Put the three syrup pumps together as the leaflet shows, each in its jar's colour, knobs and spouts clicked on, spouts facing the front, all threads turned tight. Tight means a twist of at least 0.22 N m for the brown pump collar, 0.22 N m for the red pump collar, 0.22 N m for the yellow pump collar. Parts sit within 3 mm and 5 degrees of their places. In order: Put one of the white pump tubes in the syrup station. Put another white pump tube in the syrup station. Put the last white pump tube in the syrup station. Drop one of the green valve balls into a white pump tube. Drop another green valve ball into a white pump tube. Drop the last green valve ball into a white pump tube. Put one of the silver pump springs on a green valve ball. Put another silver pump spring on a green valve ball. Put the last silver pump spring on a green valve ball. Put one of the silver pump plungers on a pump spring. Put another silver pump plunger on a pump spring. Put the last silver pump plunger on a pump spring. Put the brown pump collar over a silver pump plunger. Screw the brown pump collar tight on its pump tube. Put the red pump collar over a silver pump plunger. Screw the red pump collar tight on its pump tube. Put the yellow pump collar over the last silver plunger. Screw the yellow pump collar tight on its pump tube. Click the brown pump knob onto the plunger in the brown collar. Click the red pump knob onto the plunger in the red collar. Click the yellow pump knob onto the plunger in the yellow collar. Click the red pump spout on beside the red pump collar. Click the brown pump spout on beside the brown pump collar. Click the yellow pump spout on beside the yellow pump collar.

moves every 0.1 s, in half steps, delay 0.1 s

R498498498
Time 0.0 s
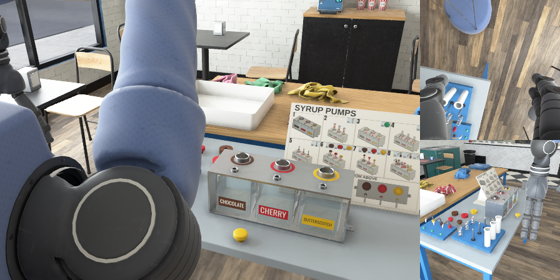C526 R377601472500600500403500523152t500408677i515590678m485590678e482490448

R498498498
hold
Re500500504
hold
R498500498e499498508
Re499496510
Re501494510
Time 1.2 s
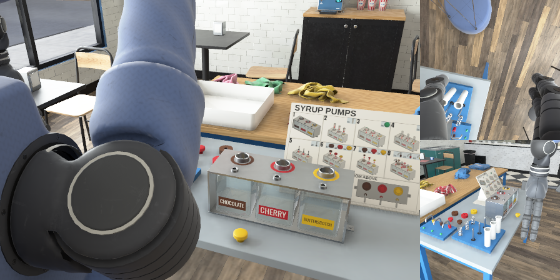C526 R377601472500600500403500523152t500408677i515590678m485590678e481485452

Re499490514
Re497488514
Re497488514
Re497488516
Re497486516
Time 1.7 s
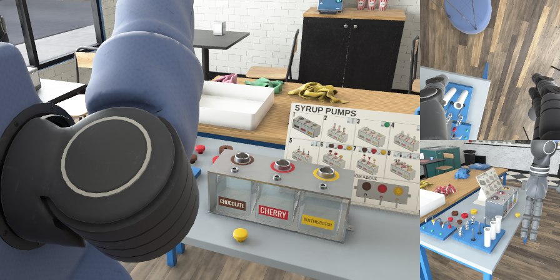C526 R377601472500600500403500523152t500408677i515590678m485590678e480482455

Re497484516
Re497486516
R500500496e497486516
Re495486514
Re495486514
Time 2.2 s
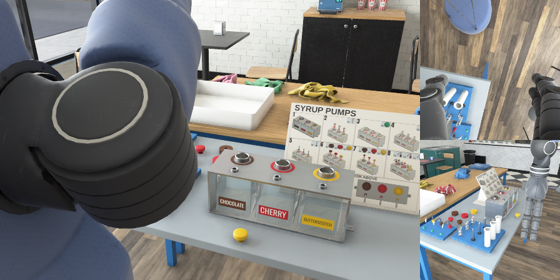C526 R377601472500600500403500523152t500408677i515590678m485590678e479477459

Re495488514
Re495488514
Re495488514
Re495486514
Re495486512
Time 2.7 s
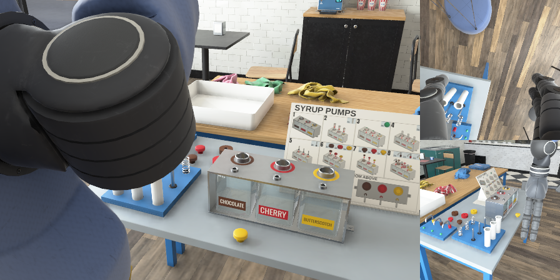C526 R377601472500600500403500523152t500408677i515590678m485590678e477472462

Re495488512
Re495488512
Re495486512
Re495488512
R498498496e495488512
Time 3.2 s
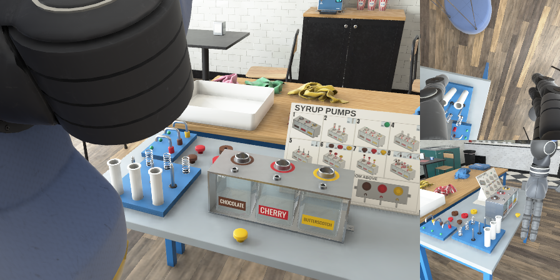C526 R377601472500600500403500523152t500408677i515590678m485590678e475468466

Re495488510
Re495488510
Re495488510
Re495486510
Re495488510
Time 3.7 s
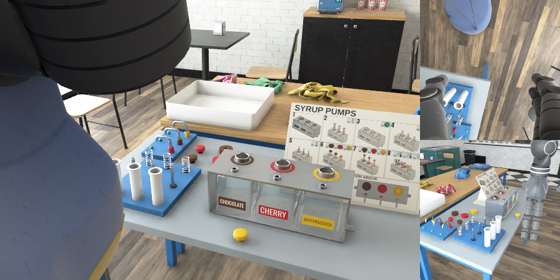C526 R377601472500600500403500523152t500408677i515590678m485590678e473464468

Re495488508
R500496498e496490506
Re498494506
Re498494506
R498496498e496494506
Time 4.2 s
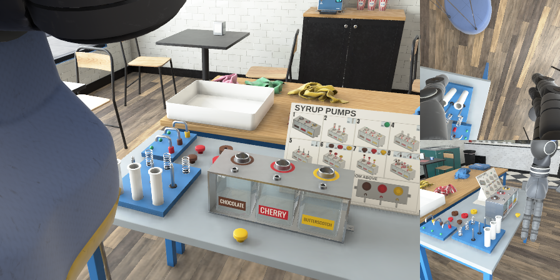C526 R377601472500600500403500523152t500408677i515590678m485590678e471461470

Re496494504
Re498496504
hold
Re500496502
R500496498e500496502
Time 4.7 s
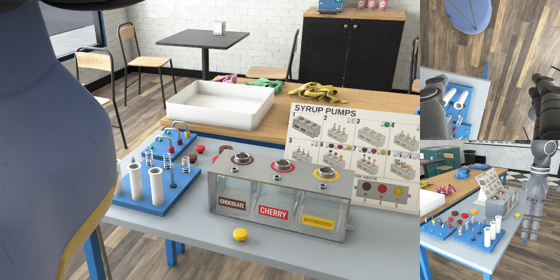C526 R377602472500600500403500523152t500408677i515590678m485590678e470460471

Re498496502
hold
hold
hold
hold
hold
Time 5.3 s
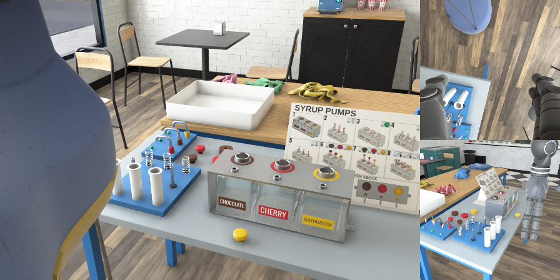C526 R377601472500600500403500523152t500408677i515590678m485590678e470459471

B503503500
B509509500
B517516499
B524522499
B530528499
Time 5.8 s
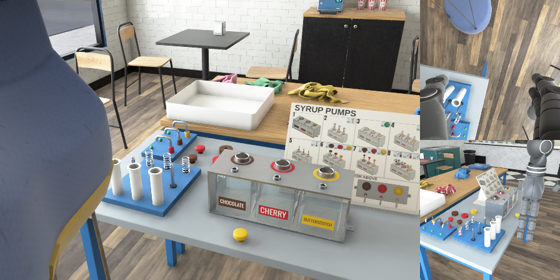C526 R373601479499600500403499523152t500408677i515590678m485590678e465459479

B535533498
B539538498
B543541498
B546543498
B547544498
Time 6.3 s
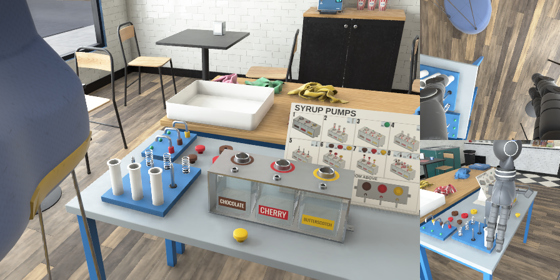C526 R359601506500600500403500524152t500408677i515590678m485590678e452459504

B547545498
B546544499
B544541499
B540538498
B536534498
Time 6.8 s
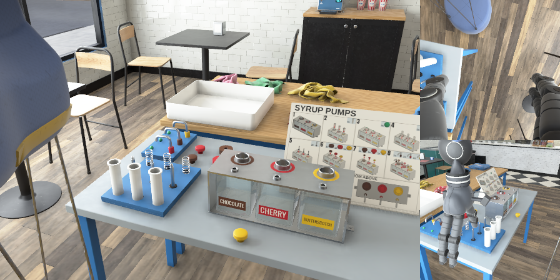C526 R344601535500600500403500525152t500408677i515590678m485590678e436459533

B531529499
B525523499
B518517499
B510510500
hold
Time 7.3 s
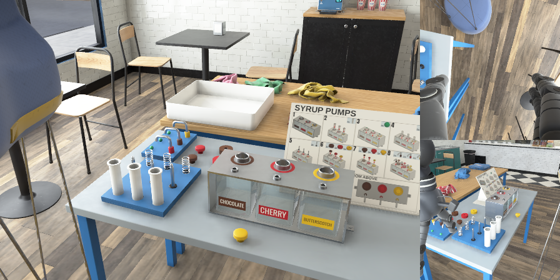C526 R336601550500600500403500525152t500408677i515590678m485590678e429458547

hold
hold
hold
hold
hold
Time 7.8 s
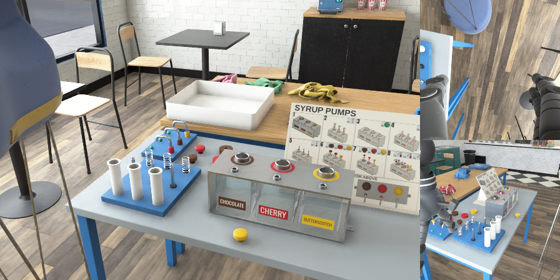C526 R336601549500600500403500525152t500408677i515590678m485590678e429459547

hold
hold
hold
R517490491500498500500t500506500i500494500m500494500
R537484483500494500500t500512500i500488500m500488500
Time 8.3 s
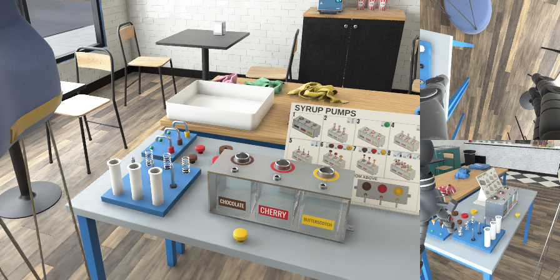C526 R338601549500600500403500525152t500410677i515588678m485588678e430458547

R562488475500492500500t500511500i500489500m500489500
R584498467500490500500t500509499i500490499m500490499e576486496
R595506460500488502500t500507499i500489499m500489499e584488493
R597508458498488500500t500506500i500489500m500489500e586490491
R595510460498488500500t500506500i500488500m500488500e585498489
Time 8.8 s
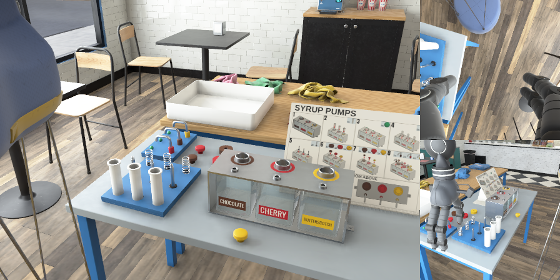C526 R359601540499600500401498515121t500426677i515569678m485569678e450454545

R595514460498488500500t500507500i500488500m500488500e587502487
R593514461498490500500t500508500i500488500m500488500e585504485
R593516463500490500500t500508500i500488500m500488500e585504483
R593516463500488500500t500509500i500488500m500488500e583506479
R593518461498488498500t500509500i500488500m500488500e584508477
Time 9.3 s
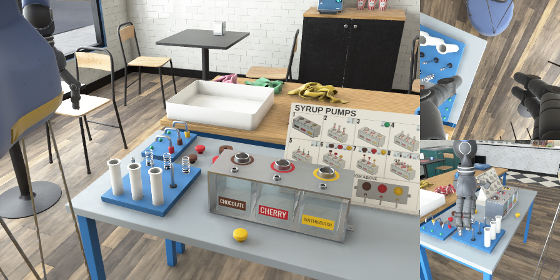C526 R386605530498600500400498504091t500437677i515551678m485551678e473454541

R593518461498488498500t500510500i500488500m500488500e588510475
R593516463500488500500t500510500i500488500m500488500e592510469
R593518461500488500500t500509500i500495500m500495500e594510465
R593520461498488500500t500512500i500495500m500495500e595514458
R591520463498488500500t500512500e595516454
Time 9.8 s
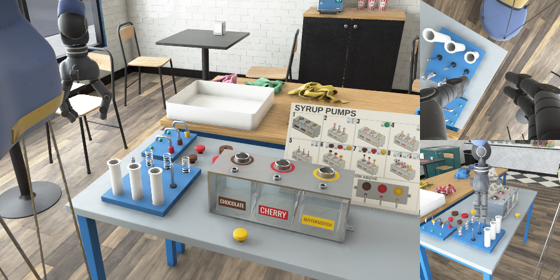C526 R412611520497600499400497493062t500453677i515538678m485538678e497457532

R591522463500488498500t500503500i500499500m500499500e597518452
R591524461500490498500t500507499i500492499m500492499e594520448
R591526461500490500500t500504500i500499500m500499500e596520440
R589528461500488500500t500508499i500495499m500495499
R589530463500488500500t500502500i500503500m500503500
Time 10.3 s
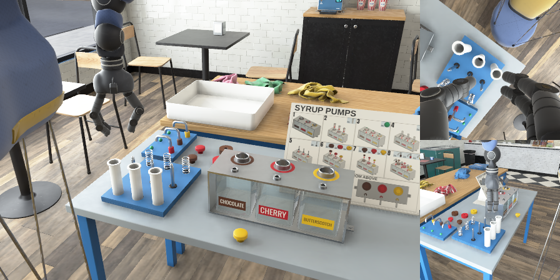C526 R437618510496600499402496482047t500463676i515532678m485532678e522462517

R590536465500488498500e591530427
R586542465500488498500e583530427
R574550470500490500500e569536434
R560556473498490500500e560546443
R535550483500492500500e547562454
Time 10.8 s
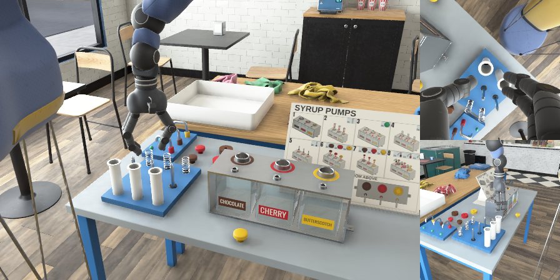C526 R459631502496600498404496472048t500464676i515535678m485535678e542472500

R513540493e537564463
R502520498500498498500e524540476
Re509518489
hold
hold
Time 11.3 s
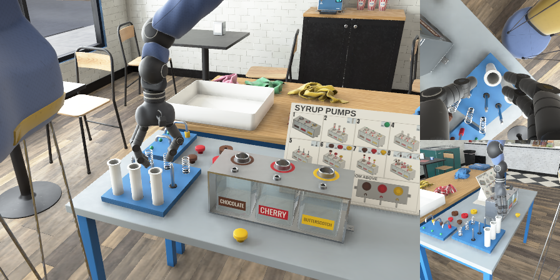C526 R461637501497600497405496470048t500464676i515535678m485535678e547481496

hold
hold
hold
R496496496
hold
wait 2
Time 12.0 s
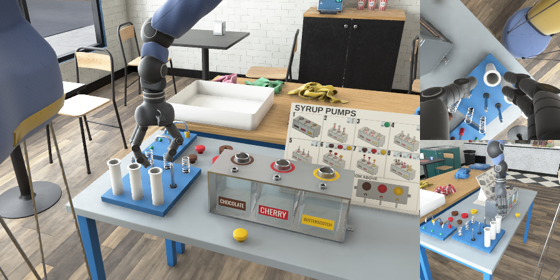C526 R461636501497600498405496470048t500464676i515535678m485535678e547481496

R494514500e511528489
R490532503
R490544503e520578476
R492548503e527588464
R496538500e526566468
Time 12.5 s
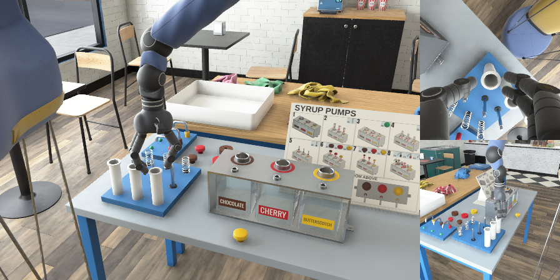C526 R460645501497600497405496470048t500464676i515535678m485535678e549495493

R496524498e514540479
R496514498502500500500
hold
hold
hold
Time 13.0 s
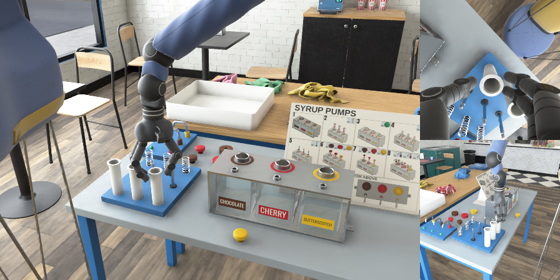C526 R460649502497600498405496470048t500464676i515535678m485535678e550501491

R498500498t500504500i500497500m500497500e511512483
Ri500496500m500496500e516518477
R500500498t500504500i500496500
Rt500504500i500496500m500496500
Rt500504500i500496500m500496500
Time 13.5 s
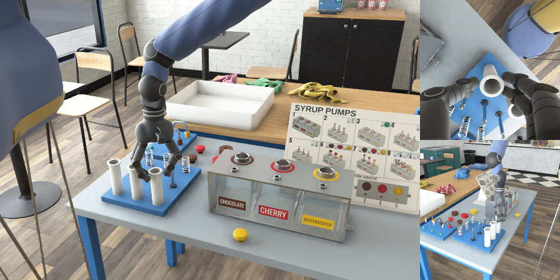C526 R460650502496600498405496470039t500469676i515531678m485531678e551503489

R496498498t500504500i500496500m500496500
Rt500504500i500496500m500496500
Rt500504500i500496500m500496500
Rt500504500i500496500m500496500
Rt500504500i500496500m500496500
Rt500503499i500498500m500498500
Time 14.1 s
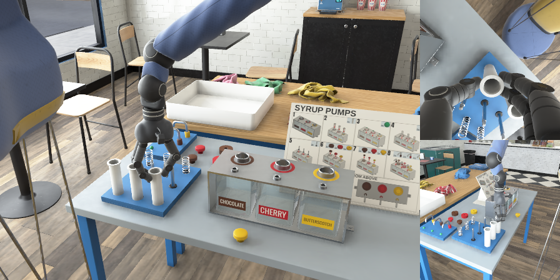C526 R460650501496600498405496470028t500475677i515525678m485525678e551503489

Rt500512495i500492497m500492497
Rt500520492i500485495m500485495
Rt500522491i500483494m500483494
R498494498t500522491i500483494m500482494
R498478498i500483494e516502477
